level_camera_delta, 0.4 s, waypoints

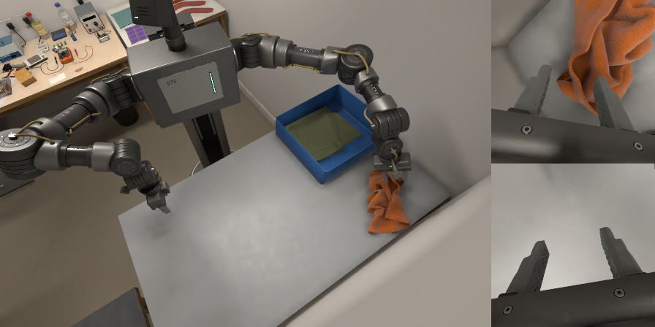R -370 815 357, 0 100 0, -33 0 94, 60. L 484 858 440, 43 88 -19, -85 47 24, 50. Camera 996, -8 85 53, 100 9 0

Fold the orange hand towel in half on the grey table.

R500500500 L503502502505508498500
